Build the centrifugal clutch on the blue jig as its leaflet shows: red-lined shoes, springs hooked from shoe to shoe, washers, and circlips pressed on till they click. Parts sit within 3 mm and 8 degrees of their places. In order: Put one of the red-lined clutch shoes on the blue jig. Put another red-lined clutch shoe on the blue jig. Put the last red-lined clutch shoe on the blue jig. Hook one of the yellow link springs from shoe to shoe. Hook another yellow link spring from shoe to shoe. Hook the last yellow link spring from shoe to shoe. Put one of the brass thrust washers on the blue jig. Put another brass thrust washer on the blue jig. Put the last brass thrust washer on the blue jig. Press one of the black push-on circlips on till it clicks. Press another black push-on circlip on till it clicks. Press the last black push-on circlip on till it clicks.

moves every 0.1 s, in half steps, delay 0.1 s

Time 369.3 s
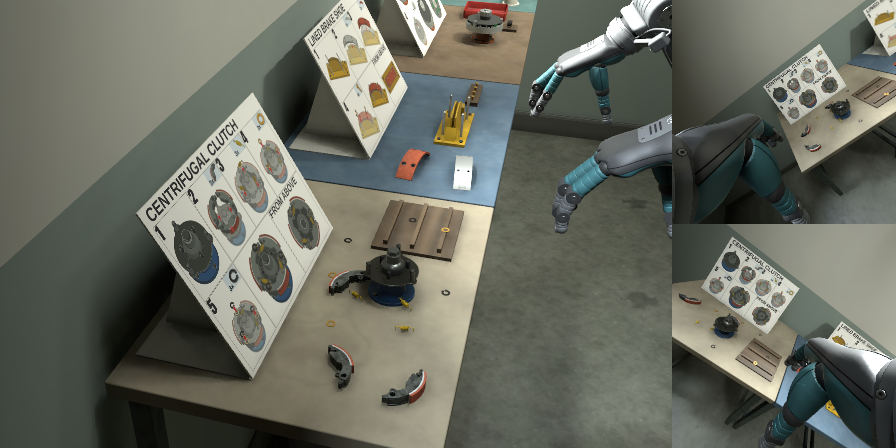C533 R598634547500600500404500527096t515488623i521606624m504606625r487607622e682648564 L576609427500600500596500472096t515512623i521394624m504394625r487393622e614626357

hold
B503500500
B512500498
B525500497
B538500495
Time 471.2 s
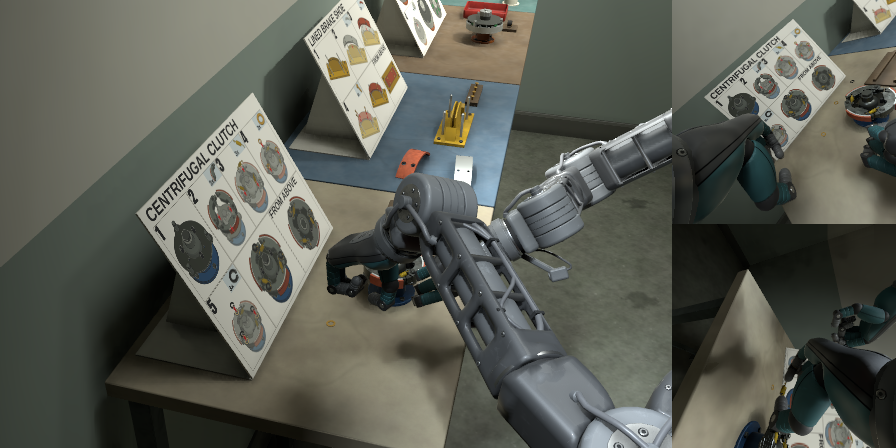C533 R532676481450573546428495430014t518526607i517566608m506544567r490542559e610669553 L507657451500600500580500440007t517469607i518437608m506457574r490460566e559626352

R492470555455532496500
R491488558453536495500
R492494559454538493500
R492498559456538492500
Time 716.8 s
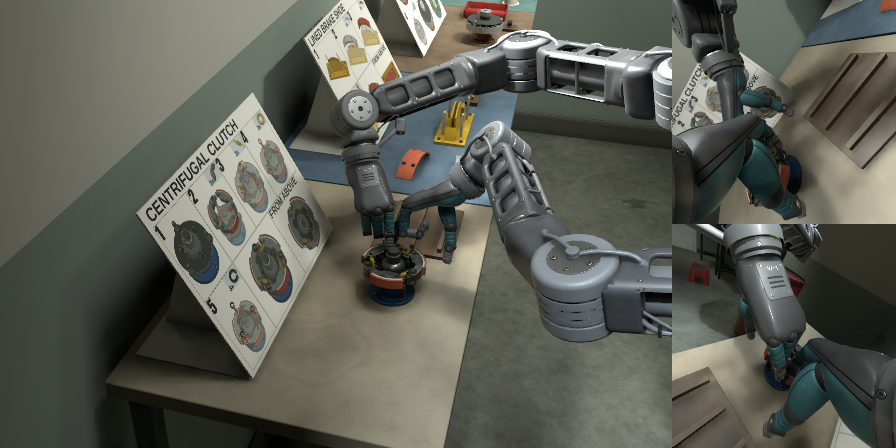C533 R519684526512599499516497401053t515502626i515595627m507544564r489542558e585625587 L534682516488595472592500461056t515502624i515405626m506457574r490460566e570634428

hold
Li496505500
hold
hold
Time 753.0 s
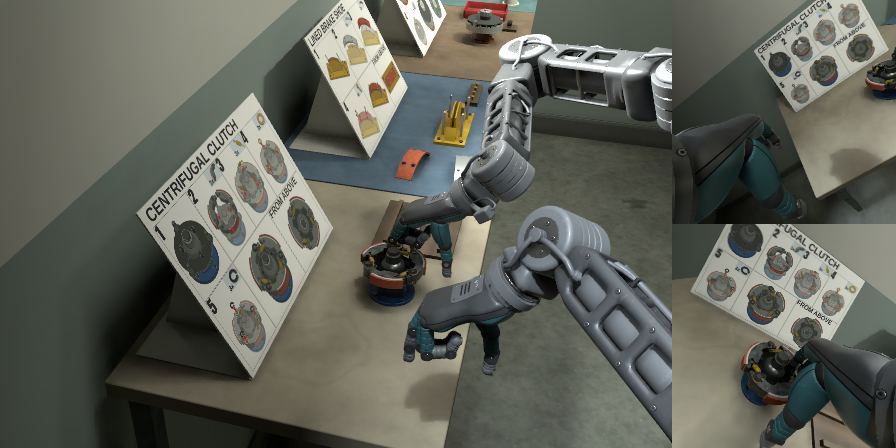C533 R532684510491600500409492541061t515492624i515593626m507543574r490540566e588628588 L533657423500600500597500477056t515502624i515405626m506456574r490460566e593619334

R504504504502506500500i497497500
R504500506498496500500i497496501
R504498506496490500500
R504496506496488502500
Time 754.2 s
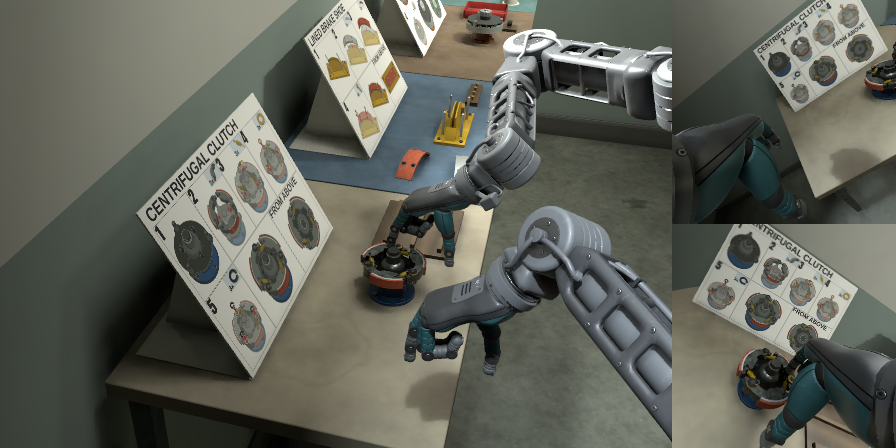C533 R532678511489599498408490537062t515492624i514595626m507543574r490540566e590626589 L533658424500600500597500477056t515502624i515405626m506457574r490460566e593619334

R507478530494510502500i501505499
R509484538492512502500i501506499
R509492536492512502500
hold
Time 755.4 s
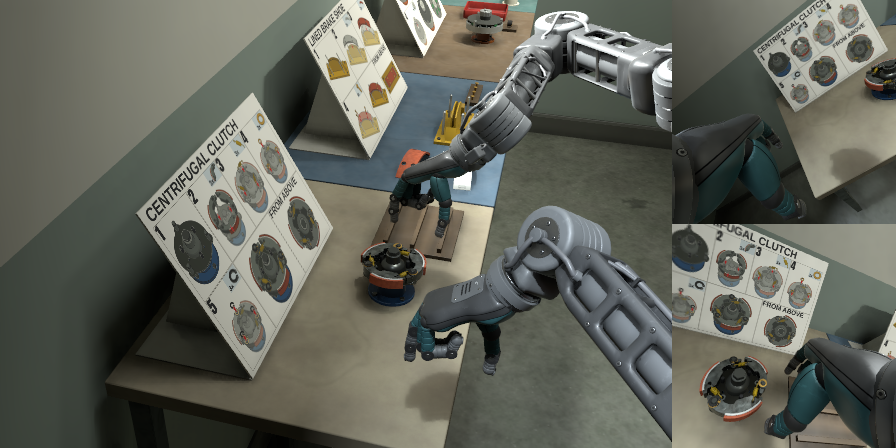C533 R532673523490597478416504555046t515506624i515589626m507543574r490540566e605620598 L533658424500600500597500477056t515502624i515405626m506457574r490460566e593619334

R485492540464520485500t500512500i500490500
R485492540464520483500t500510500i500489500
R483494540464520483500t500509500i500489500
R483496536464520481500t500500499i500496500
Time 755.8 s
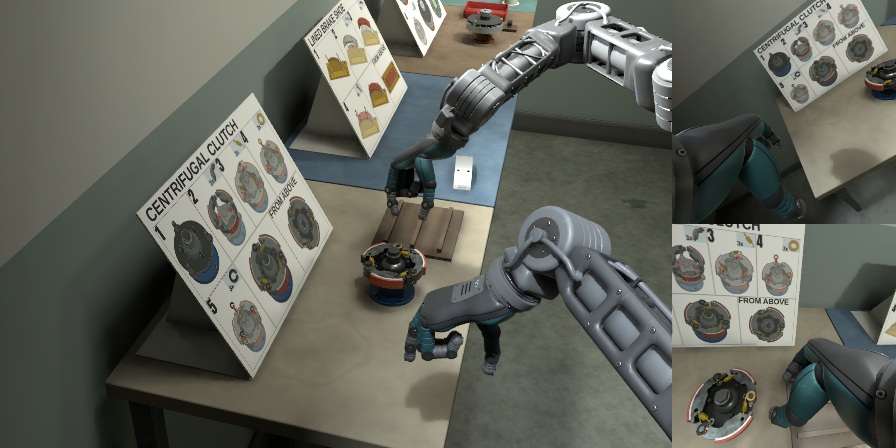C533 R529671530495589454427528562024t515520624i515575626m507543574r490540566e614616601 L533658424500600500597500477056t515502624i515405626m506456574r490460566e593619334

R485498530466518481500t501506499i501492499m500500498r500501498
R485502522467518479500t500499500i500497500m499500500r500501500
R486506516467516477500t500505500i500492499m500500499r500500499
R484510510467514475500t499501501i499501500m500500501r500500501
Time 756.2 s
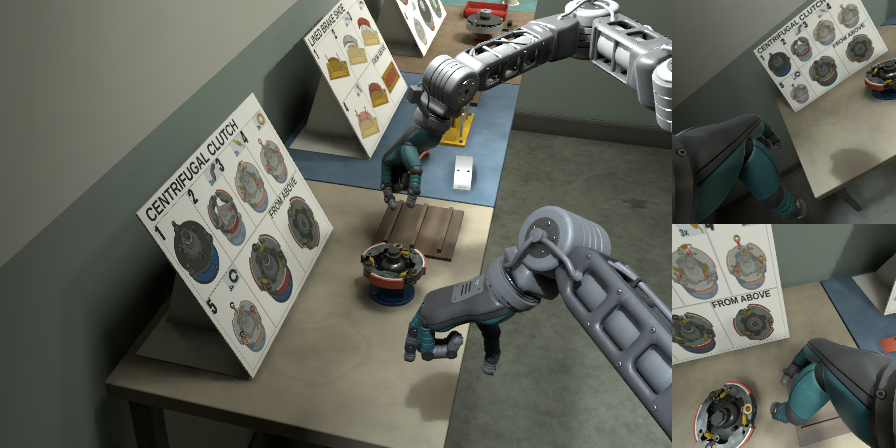C533 R526670535500575434441553561017t515524624i515568625m506543573r490541565e618615602 L533658424500600500597500477056t515502624i515405626m506457574r490460566e593619334

R484510508467514475500t500504500i500497499
R484512504467514475500t500500501i500503500
R486512502467512475500t500499500
R486514498467510473500t500499500
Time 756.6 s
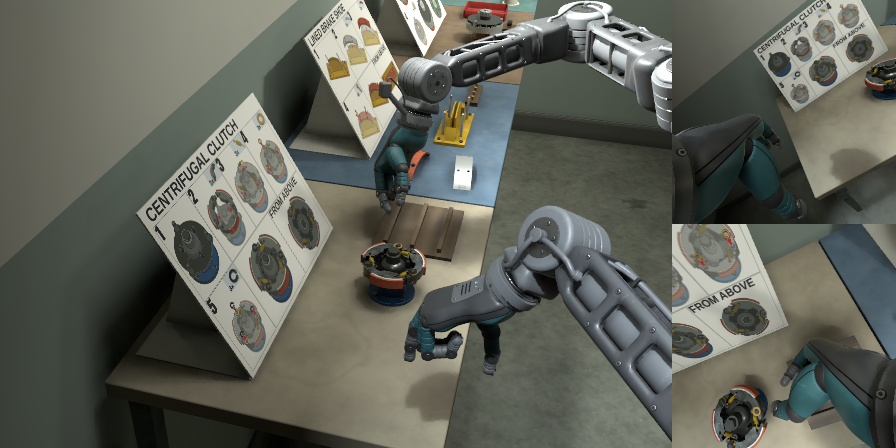C533 R523672536504557418458576550014t515526625i515567625m506543574r490541566e615616602 L533658424500600500597500477056t515502624i515405626m506456574r490460566e593619334

R486516496467510471500
R486518492467508471500
R486518490469506471500
R488520484469506471500e460516485
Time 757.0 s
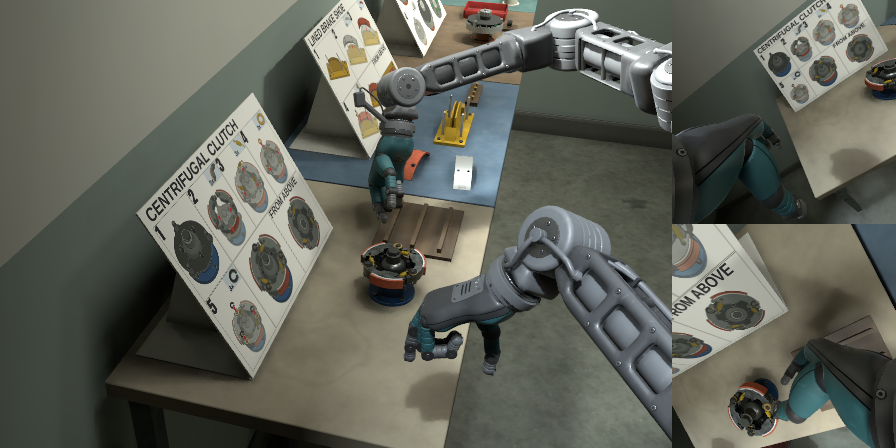C533 R521674534508534406478592532015t515525624i515568625m506543574r490541566e610619600 L533658424500600500597500477056t515502624i515405626m506456574r490460566e593619334

R489520476471504471500
R493518470477502477500
R499518470484500486500
R503510480492500492500
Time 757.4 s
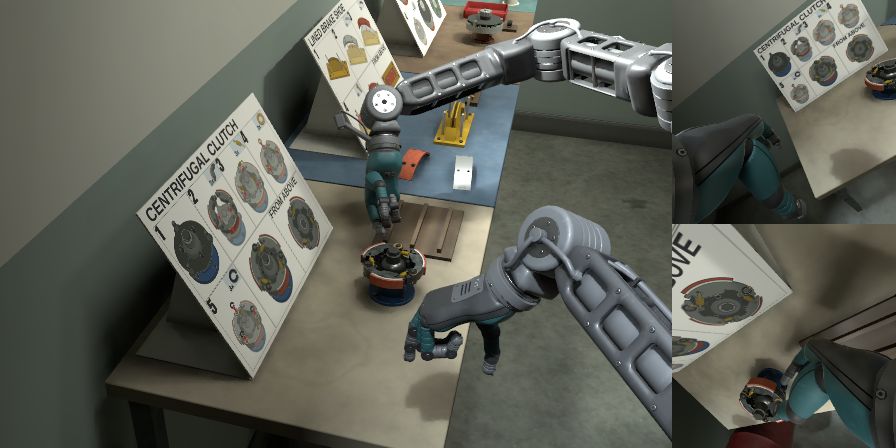C533 R519678529510515402497599514015t515525624i515568625m506543574r490541566e602623596 L533658424500600500597500477056t515502624i515405626m506457574r490460566e593619334

hold
R500500500
hold
R500502500
R498510498
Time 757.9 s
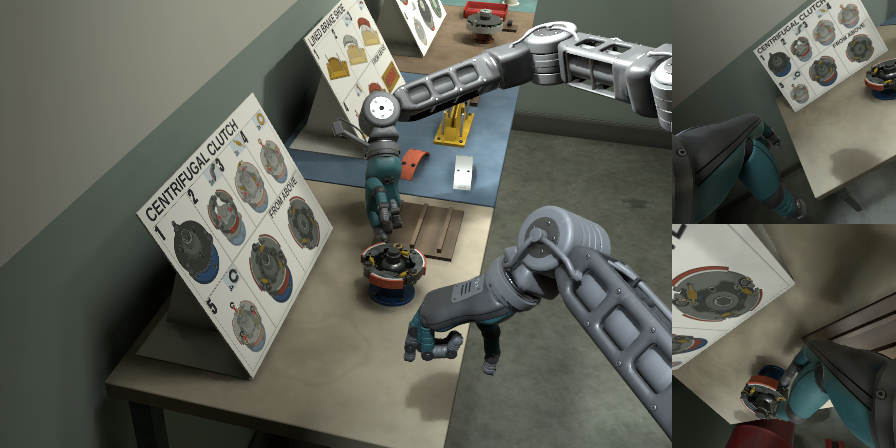C533 R519678527511512401499599512015t515525624i515568625m506543574r490541566e600624596 L533658424500600500597500477056t515502624i515405626m506456574r490460566e593619334

R498520494
R498522492
R500520492
R502514492
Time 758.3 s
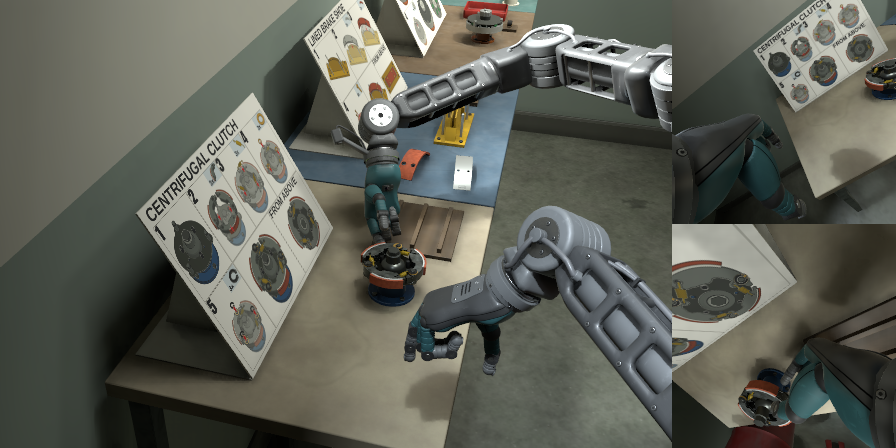C533 R519682526511512401499599512015t515525624i515568625m506543574r490541566e599626595 L533658424500600500597500477056t515502624i515405626m506456574r490460566e593619334

R502510488
R502506484
R502504484
R502500486
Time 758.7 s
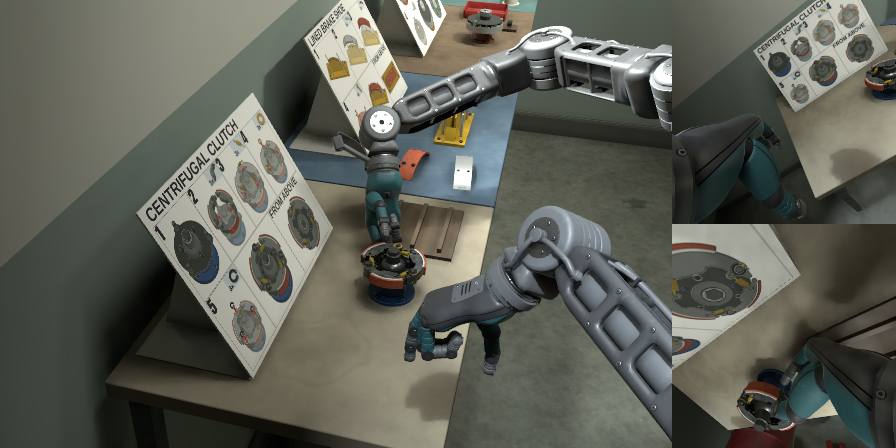C533 R519684523511512401499599512015t515525624i515568625m506543574r490541566e599626594 L533658424500600500597500477056t515502624i515405626m506457574r490460566e593619334

R502500488
R502498490
hold
R500500498
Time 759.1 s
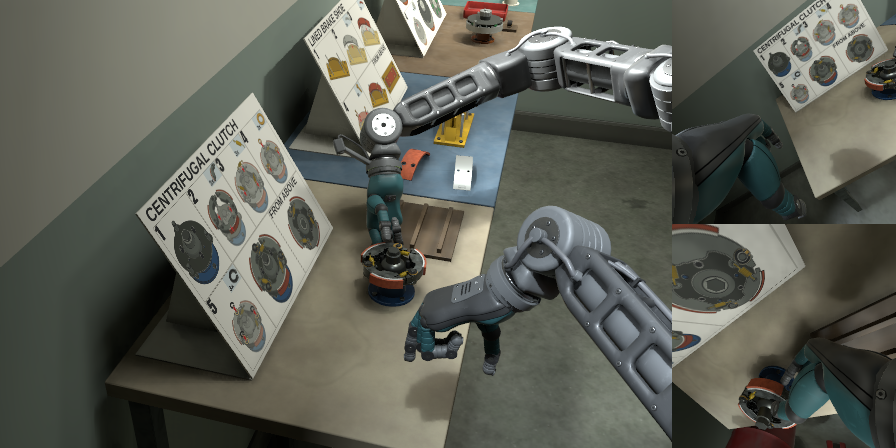C533 R520684521511512401499599512015t515525624i515568625m506543574r490541566e599627594 L533658424500600500597500477056t515502624i515405626m506457574r490460566e593619334

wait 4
R502498500
R502496498
hold
R500496498
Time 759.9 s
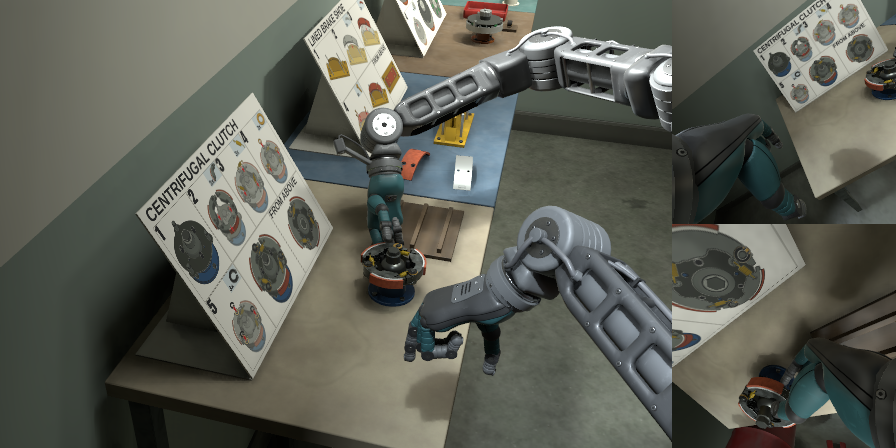C533 R520684521510512401499599512015t515525624i515568625m506543574r490541566e599627594 L533658424500600500597500477056t515502624i515405626m506456574r490460566e593619334

hold
R500496500
hold
hold
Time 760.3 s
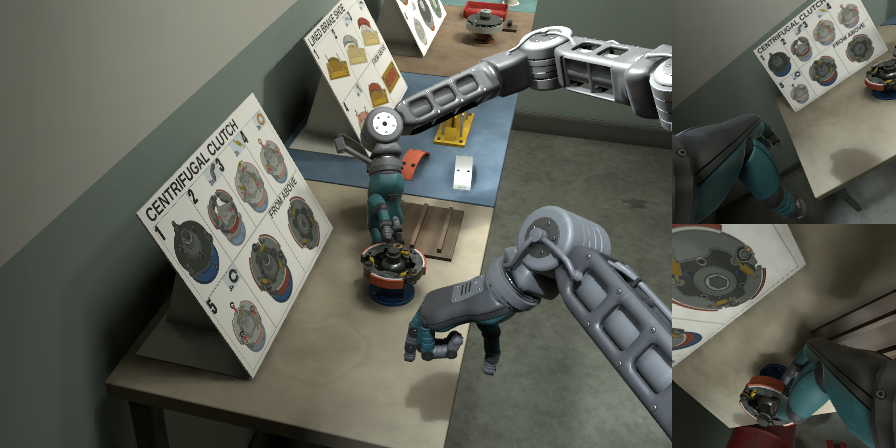C533 R520683520511512401499599512016t515525624i515569625m506543574r490541566e599626594 L533658424500600500597500477056t515502624i515405626m506457574r490460566e593619334

R500498500
hold
hold
Ri500498500
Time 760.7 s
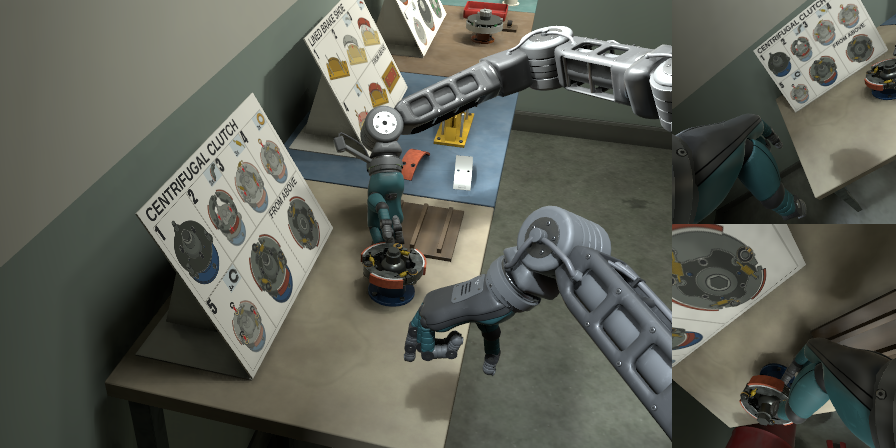C533 R520683521511512401499599512016t515525624i515569625m506543574r490541566e599626595 L533658424500600500597500477056t515502624i515405626m506457574r490460566e593619334

hold
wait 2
Ri499497500
hold
R500498502
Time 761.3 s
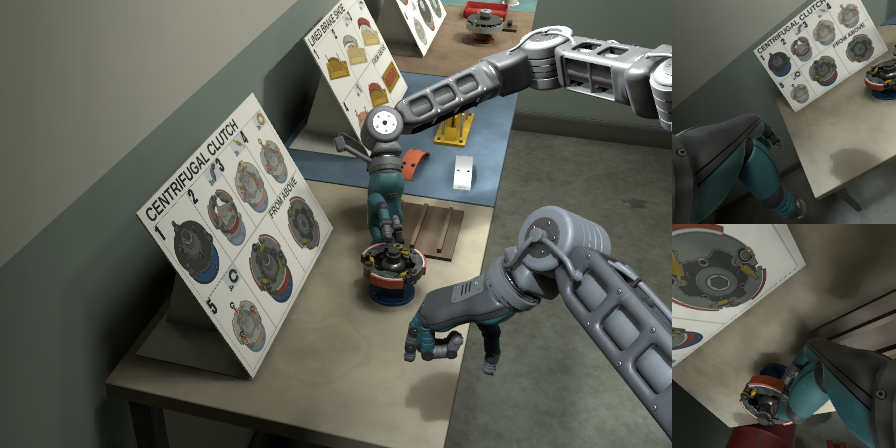C533 R520683521511512401499599512016t515525624i515569626m506543574r490541566e599626595 L533658424500600500597500477056t515502624i515405626m506457574r490460566e593619334

hold
R500500502i500497499
R500500502
R500500504i501497499
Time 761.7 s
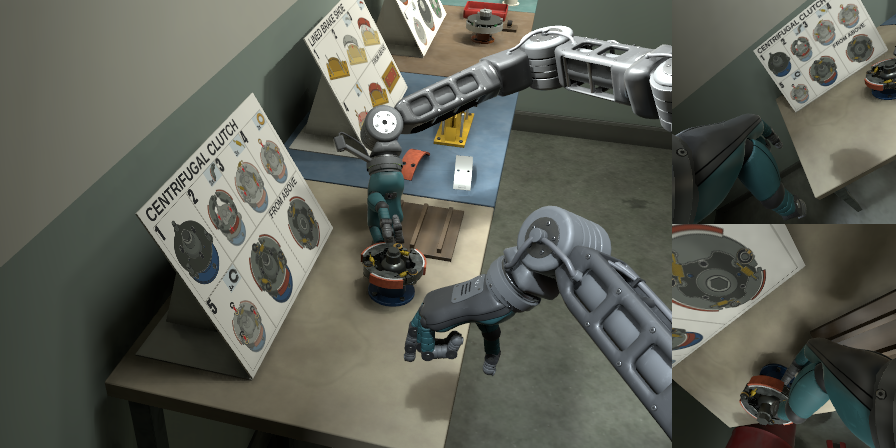C533 R520683521511512401499599512016t515525624i514569626m506543574r490541566e599626595 L533658424500600500597500477056t515502624i515405626m506457574r490460566e593619334

hold
R500500504i501497500
hold
hold
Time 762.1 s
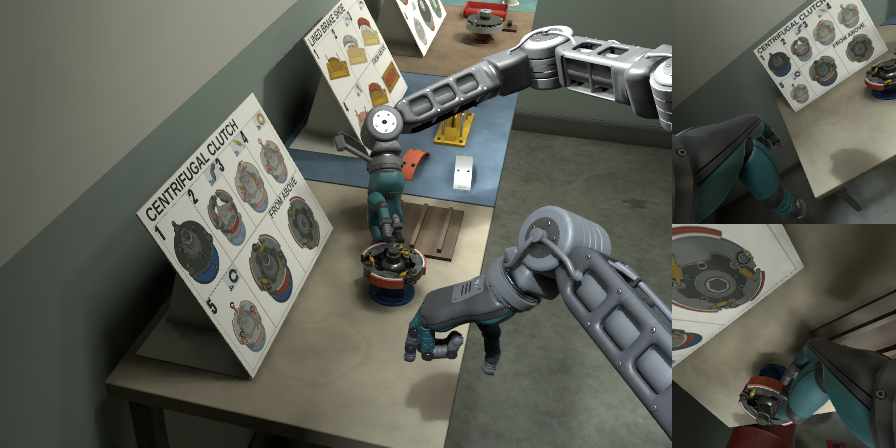C533 R520683521511512401499599512015t515525624i515568626m506543574r490541566e599626595 L533658424500600500597500477056t515502624i515405626m506457574r490460566e593619334

Ri500497499
hold
hold
hold
R500502500
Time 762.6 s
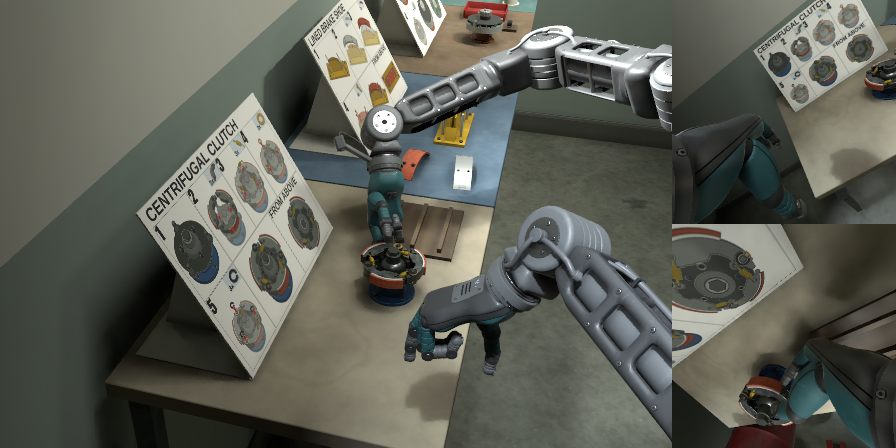C533 R520683522511512401499599512015t515525624i515568625m506543574r490541566e599626595 L533658424500600500597500477056t515502624i515405626m506457574r490460566e593619334

R500504500
R500506498
R500506498
R502504496i500499500
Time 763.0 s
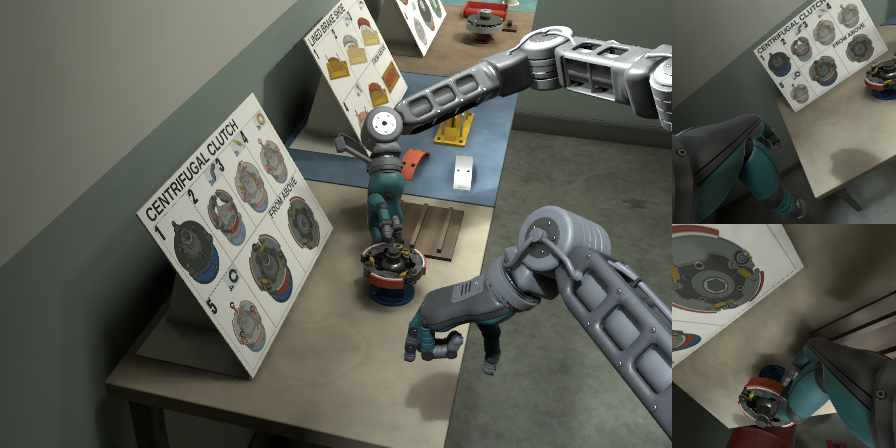C533 R520684521511512401499599512014t515525624i515566625m506543574r490541566e599626595 L533658424500600500597500477056t515502624i515405626m506457574r490460566e593619334

R502500494i500502500
R502498494
hold
R500496498
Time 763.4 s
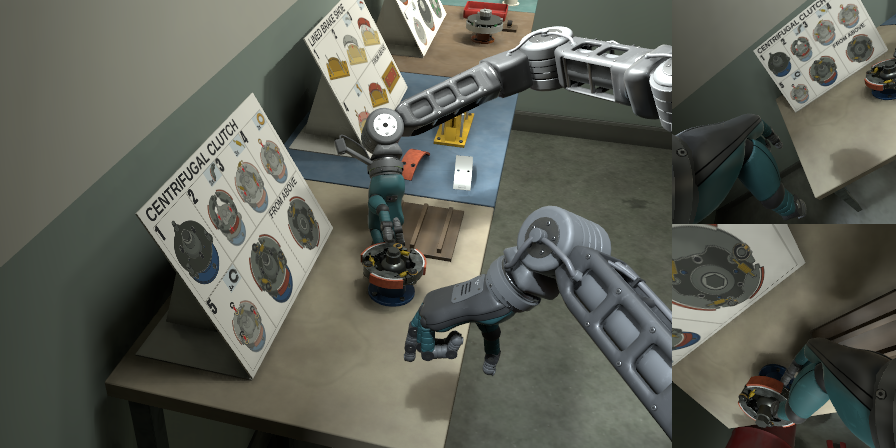C533 R520684520511512401499599512015t515525624i516568625m506543574r490541566e599627594 L533658424500600500597500477056t515502624i515405626m506457574r490460566e593619334

hold
R500494500
R500494500
R500494500
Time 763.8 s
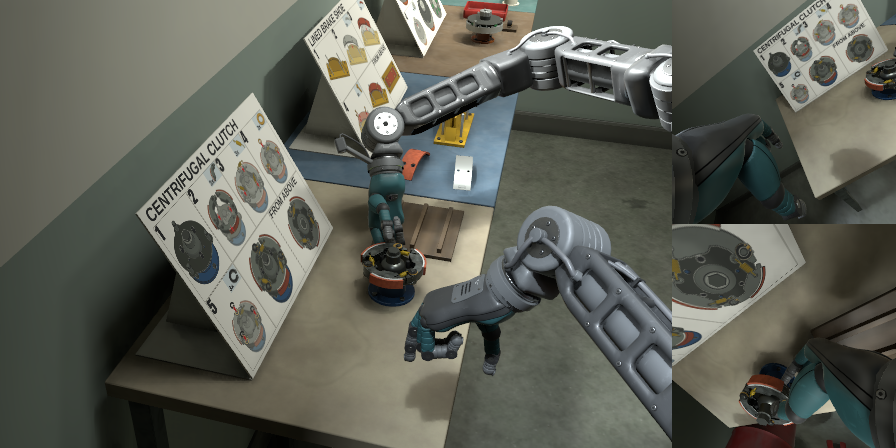C533 R520683520510512401499599512016t515525624i515569625m506543574r490541566e599626595 L533658424500600500597500477056t515502624i515405626m506457574r490460566e593619334

Ri499498500
R500498498
hold
Ri500496500
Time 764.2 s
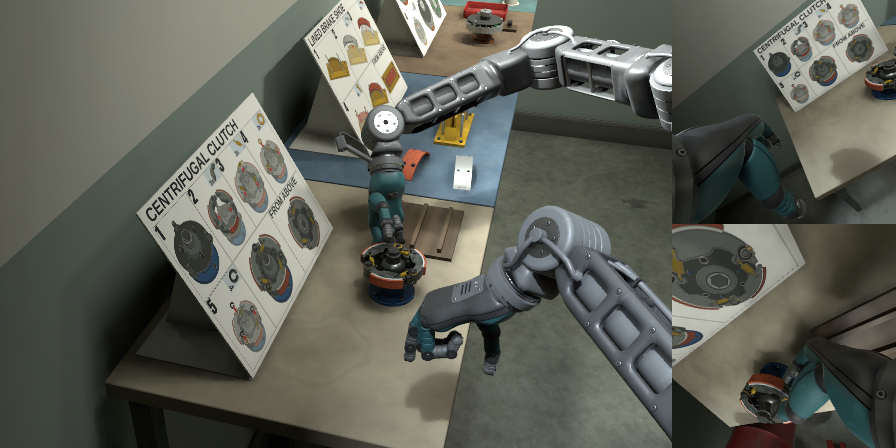C533 R520682520510513401499599512017t515525624i514571626m506543574r490541566e599626595 L533658424500600500597500477056t515502624i515405626m506456574r490460566e593619334

Ri501495500
hold
Ri501495499
Ri501494499
R500498498
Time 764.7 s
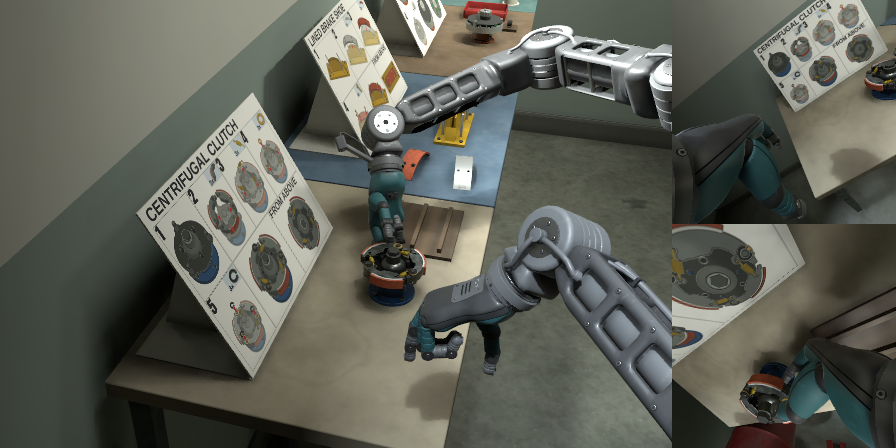C533 R520682520511513401499599513016t515525624i515570626m506543574r490541566e599626595 L533658424500600500597500477056t515502624i515405626m506456574r490460566e593619334

hold
R500498498i500494499
R500498498
Ri500493499
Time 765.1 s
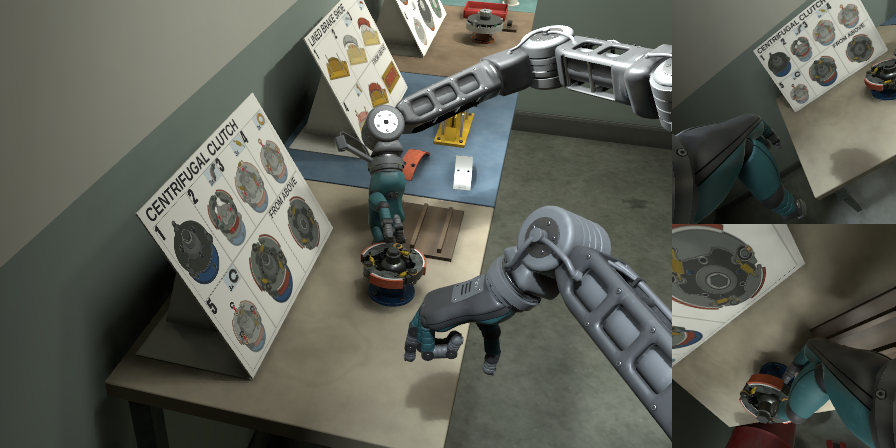C533 R520682520511513401499599513016t515525624i515570626m506543574r490541566e599626595 L533658424500600500597500477056t515502624i515405626m506457574r490460566e593619334

R500496500
Ri501492498
R500496500
hold
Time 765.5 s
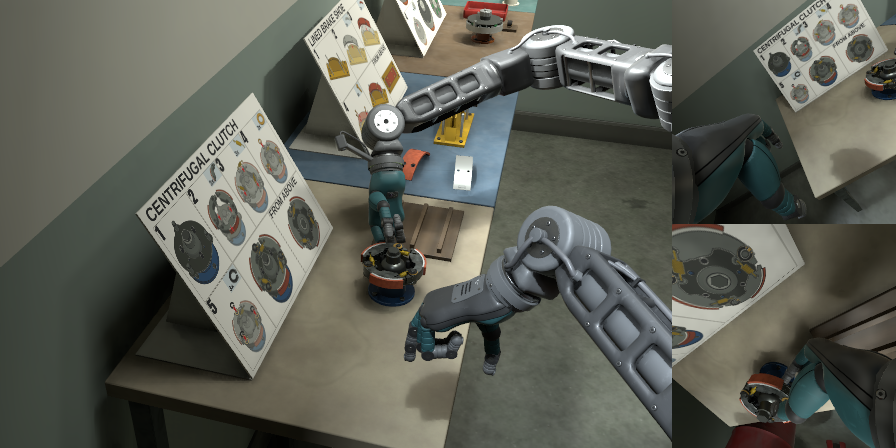C533 R521682521511513401499599513016t515525624i515570626m506543574r490541566e599626595 L533658424500600500597500477056t515502624i515405626m506457574r490460566e593619334

R498498502i501491498
hold
R498498502i501490498
Ri501490498
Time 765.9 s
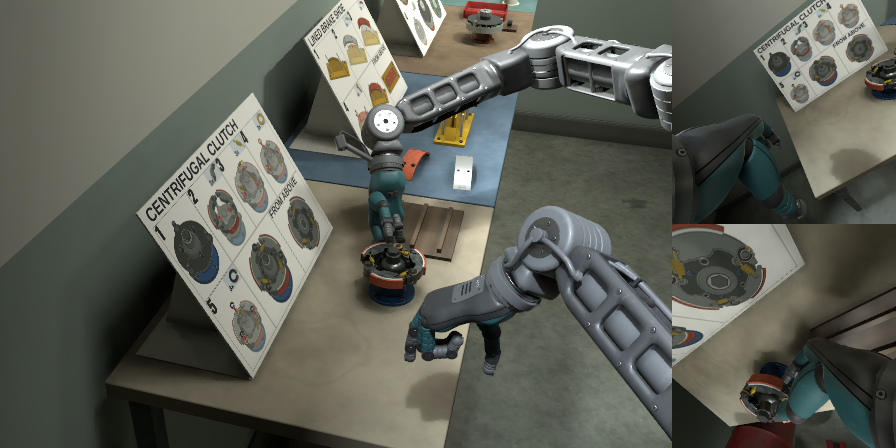C533 R520682521511512401499599512016t515525624i515570626m506543574r490541566e599626595 L533658424500600500597500477056t515502624i515405626m506456574r490460566e593619334

hold
Ri501489498
R500498502
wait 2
R498496502i502489497
hold
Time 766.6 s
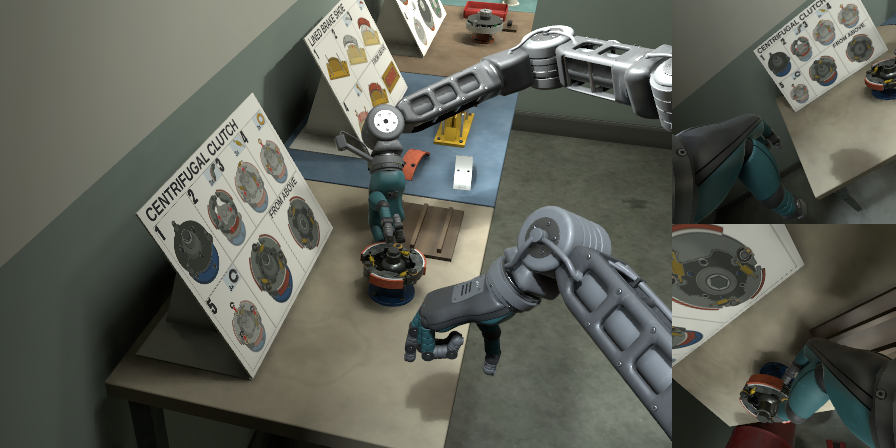C533 R520682521511512401499599512016t515525624i515570626m506543574r490541566e599626595 L533658424500600500597500477056t515502624i515405626m506456574r490460566e593619334

Ri502488497
hold
Ri501488497
hold
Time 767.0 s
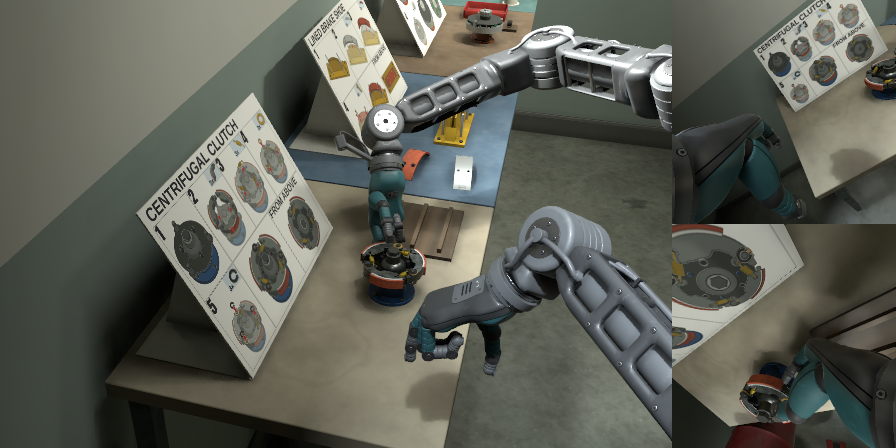C533 R520682521511512401499599512016t515525624i515569625m506543574r490541566e599626595 L533658424500600500597500477056t515502624i515405626m506456574r490460566e593619334

Ri501487497
R500498504
hold
R498498504
R498498504
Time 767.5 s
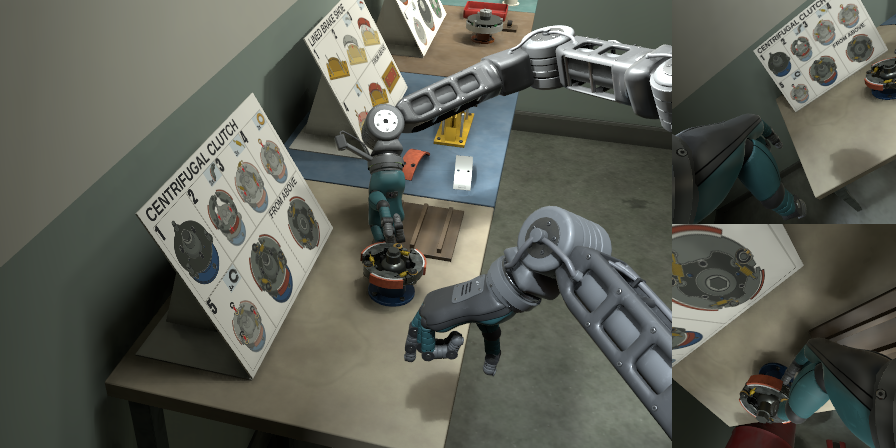C533 R520682521511512401499599512016t515525624i515569625m506543574r490541566e599626595 L533658423500600500597500477056t515502624i515405626m506457574r490460566e593619334

Ri502487497
hold
hold
Ri501487497
R498496504
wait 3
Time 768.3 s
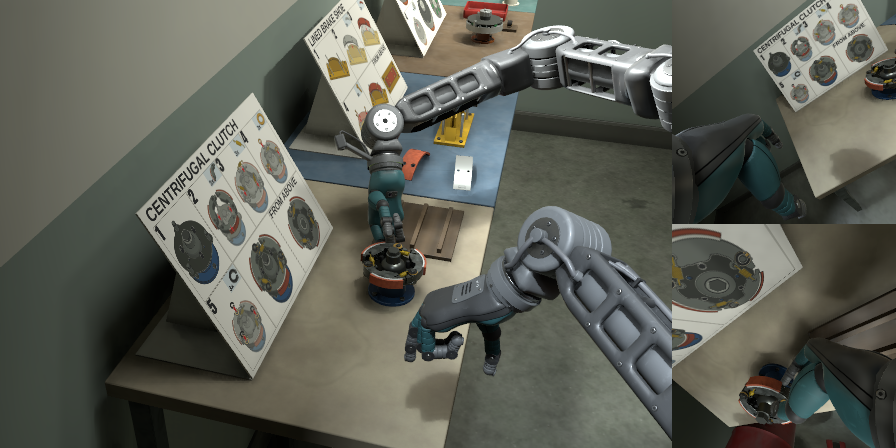C533 R520682522510512401499599512014t515525624i515565625m506543574r490541566e600626595 L533658424500600500597500477056t515502624i515405626m506456574r490460566e593619334

R500500498i501494499
Rt500497500i501498499
R498490514502500504500t500485500i500512501
R495478530506500508500t500474500i500529501
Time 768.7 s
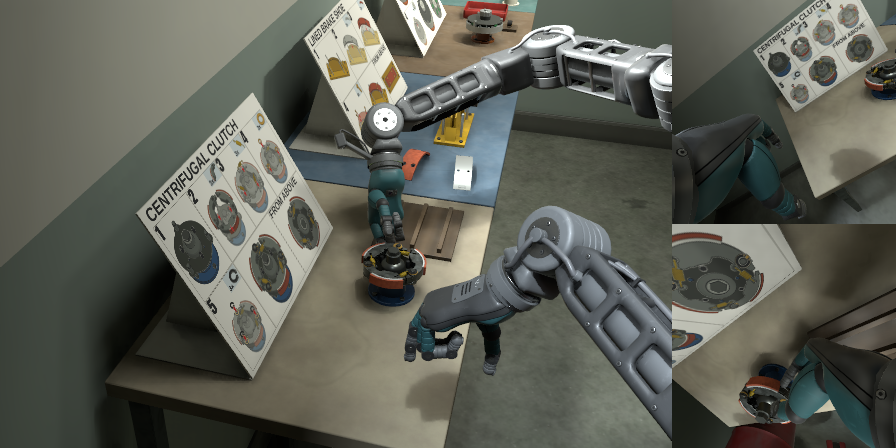C533 R520682522510513401499599512014t515525624i515564625m506543574r490541566e600626595 L533658424500600500597500477056t515502624i515405626m506457574r490460566e593619334

R497464538513498520500t500474500i500540499
R503456530523494531500t500480500i500526499
R508460516529492539500
R512472502531488541500i500499500
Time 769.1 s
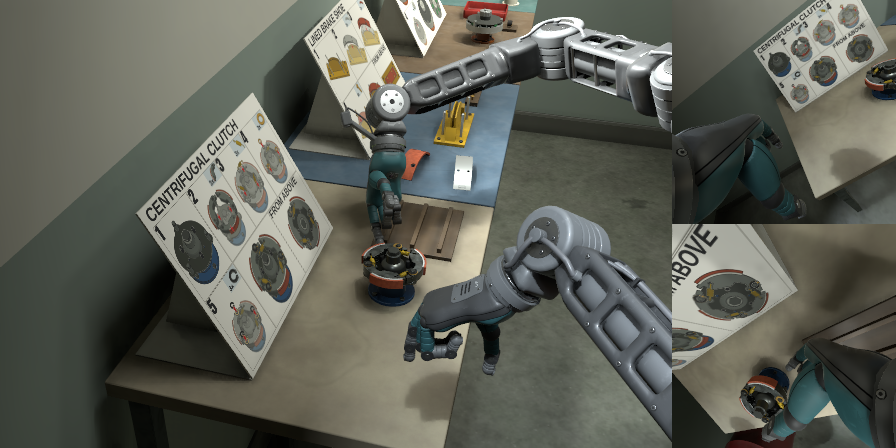C533 R520676528510523403485597521062t515496625i515602625m506543574r490541566e605622598 L533658424500600500597500477056t515502624i515405626m506457574r490460566e593619334

R514480496531486541500
R514482494531484541500
R514484492531482541500
R514488490533478539500
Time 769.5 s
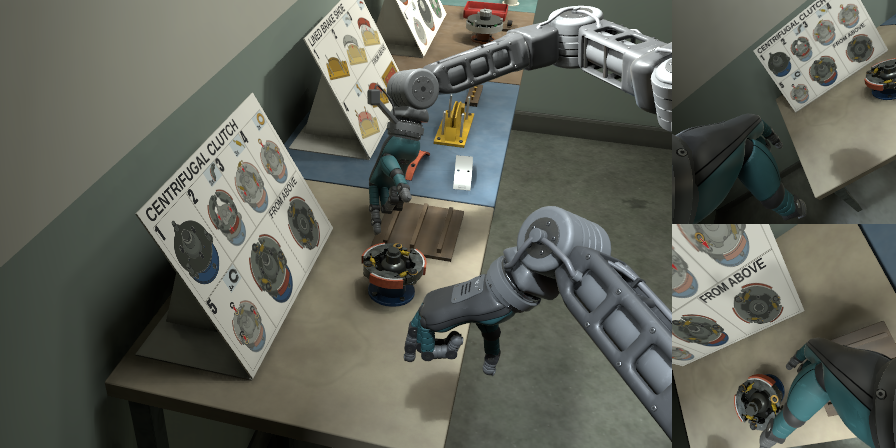C533 R522672529509546412456581538065t515492624i515601625m506543574r490541566e612617601 L533658424500600500597500477056t515502624i515405626m506456574r490460566e593619334

R514490488533476537500
R516492486533476535500
R516492486533474533500
R516494484533472531500
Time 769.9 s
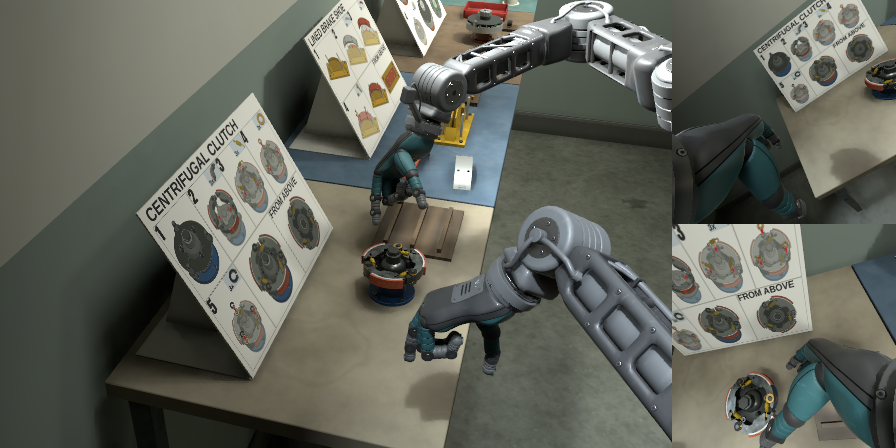C533 R525670527506568427430555545065t515492624i515601625m506543574r490541566e616615602 L533658424500600500597500477056t515502624i515405626m506456574r490460566e593619334

R514496482533468529500
R515500478533468527500
R517504476533466525500
R517506472533464523500
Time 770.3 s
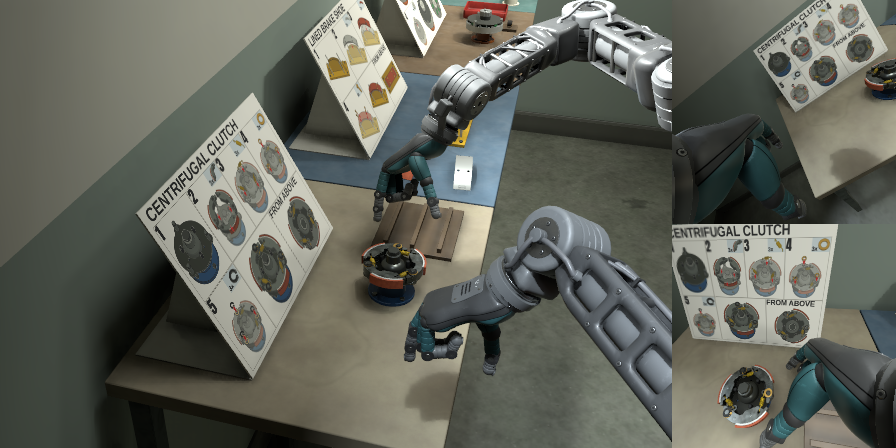C533 R528670524504584447412528538065t515492624i515601625m506543574r490541566e617615602 L533658424500600500597500477056t515502624i515405626m506457574r490460566e593619334

R517508470533464521500
R517510468534464519500
R517514468536462517500
R517516468536462513500
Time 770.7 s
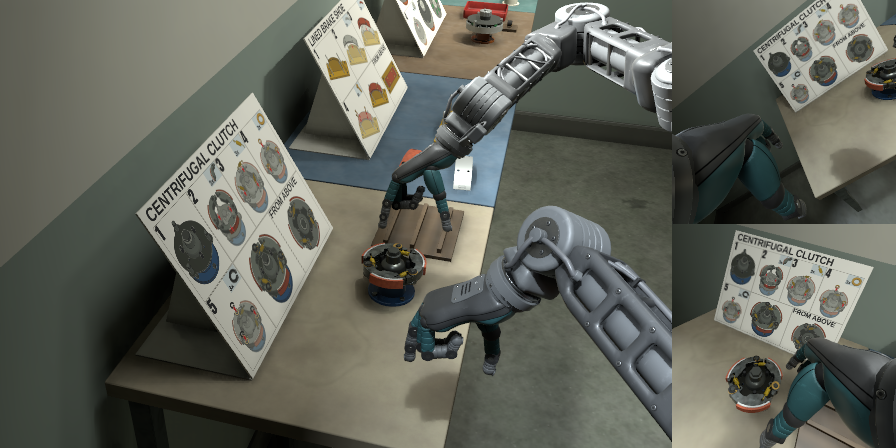C533 R532672519501595469402507517065t515492624i515601625m506543574r490541566e614617601 L533658424500600500597500477056t515502624i515405626m506456574r490460566e593619334

R515524476528470509500e472508491
R508530486518480504500
R504522494508490502500
hold
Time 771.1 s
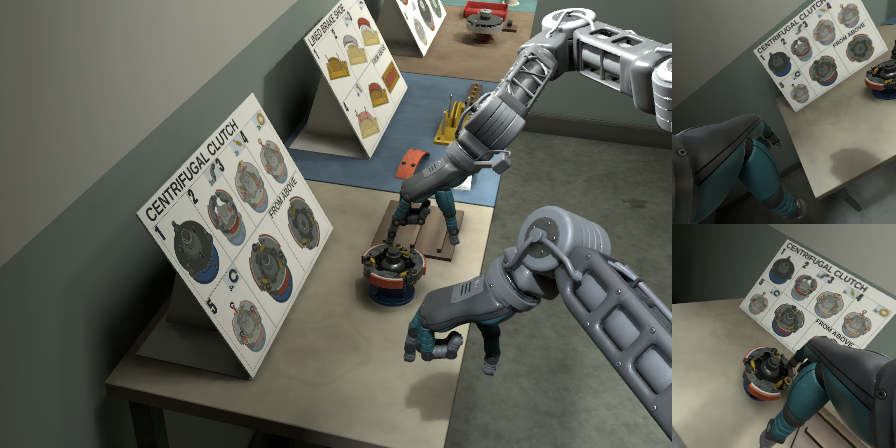C533 R534676515498599489400498496065t515492624i515601625m506543574r490541566e608619599 L533658424500600500597500477056t515502624i515405626m506457574r490460566e593619334

hold
R500500500
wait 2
R498506500502496496500
R498514502504492492500
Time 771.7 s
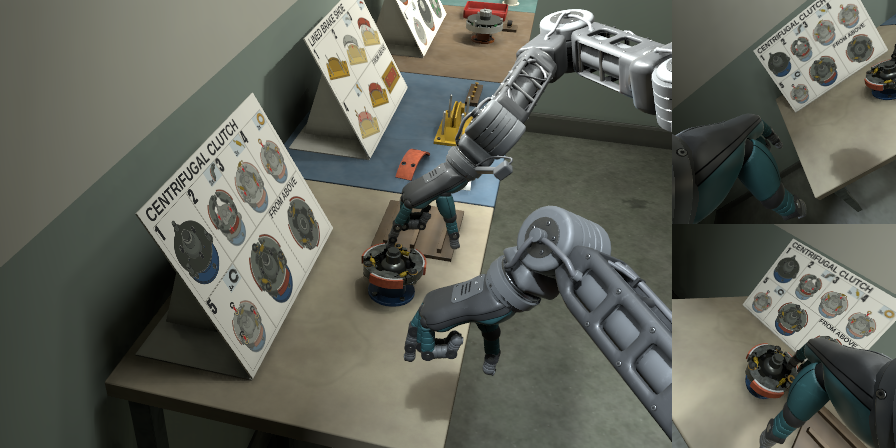C533 R535678515498599490400498495065t515492624i515601625m506543574r490541566e608620599 L533658424500600500597500477056t515502624i515405626m506456574r490460566e593619334

R498518502502494492500
R498518500
R500516500
R500514500
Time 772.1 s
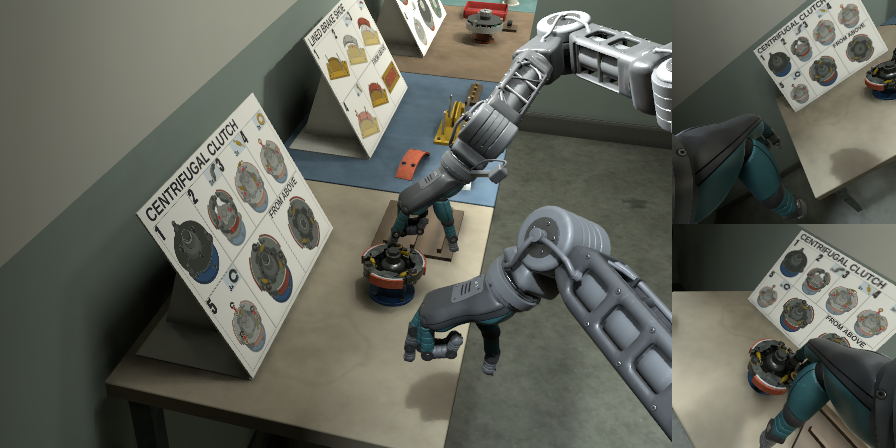C533 R534681515503600492400502491065t515492624i515601625m506543574r490541566e606620599 L533658424500600500597500477056t515502624i515405626m506457574r490460566e593619334

R500510500
R500506500
R500504500
R500504500
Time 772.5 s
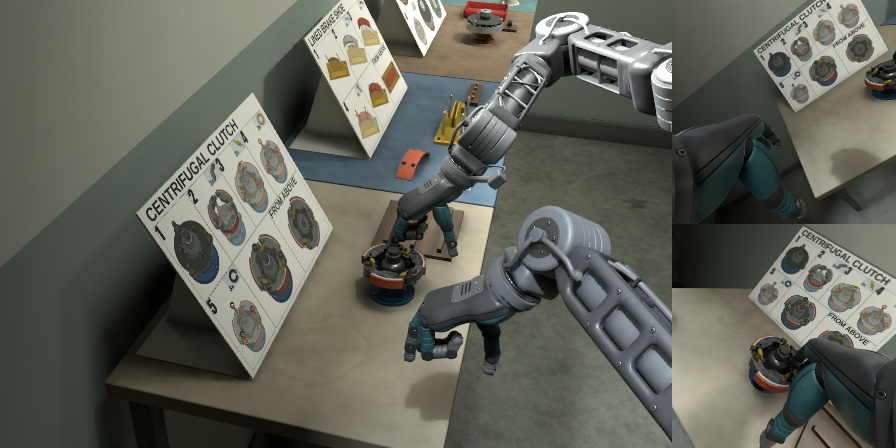C533 R534683515503600491400502491065t515492624i515601625m506543574r490541566e606621598 L533658424500600500597500477056t515502624i515405626m506456574r490460566e593619334

hold
hold
hold
hold
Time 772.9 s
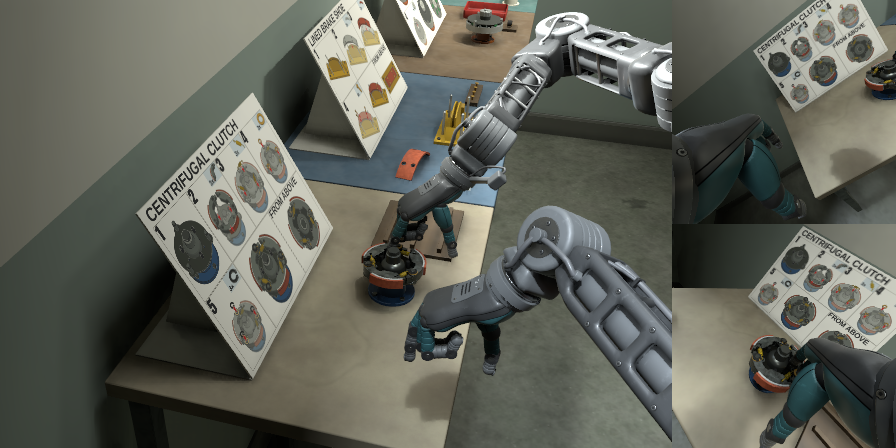C533 R534683515503600491400502491065t515492624i515601625m506543574r490541566e606621598 L533658424500600500597500477056t515502624i515405626m506457574r490460566e593619334

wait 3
Ri500499500
Ri500498500
Ri500497501
Ri500496501
Ri500495502
Ri500494501
Ri500494501
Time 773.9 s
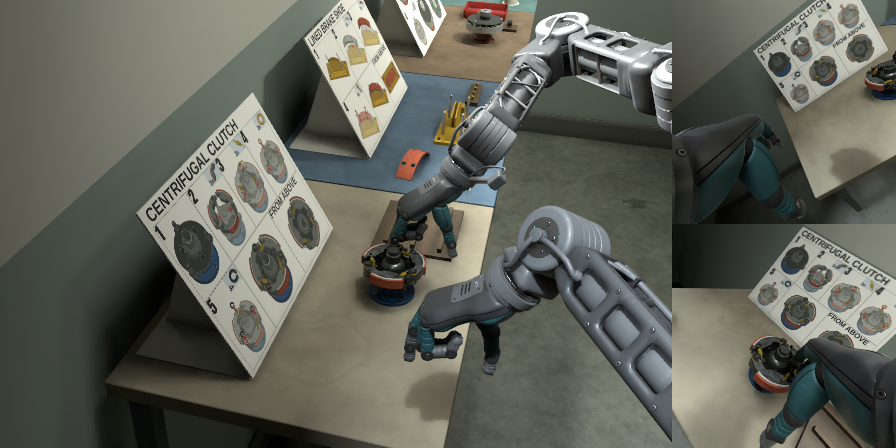C533 R534683515503600491400502491064t515492624i515600625m506543574r490541566e606621598 L533658424500600500597500477056t515502624i515405626m506457574r490460566e593619334

hold
Ri500495501
Ri500495501
Ri500494502
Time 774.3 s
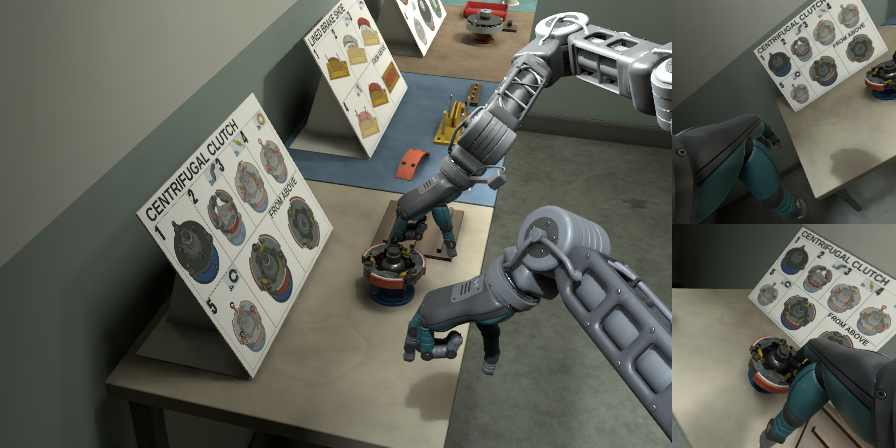C533 R534683515502600491400502491063t515492624i515598625m506543574r490541566e606621598 L533658424500600500597500477056t515502624i515405626m506457574r490460566e593619334

Ri500493502
hold
hold
R504504500502502498500i501495501
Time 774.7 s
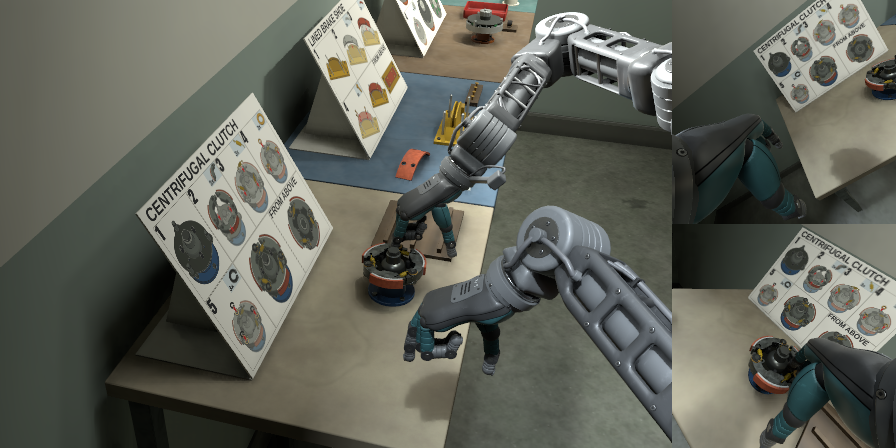C533 R534683515502600491400501491063t515492624i515597626m506543574r490541566e606621598 L533658424500600500597500477056t515502624i515405626m506457574r490460566e593619334

R504504498502506498500i500497500
R504504496502512498500i500497500
R506504496504516498500i500498500
R504504494506522498500i500497501
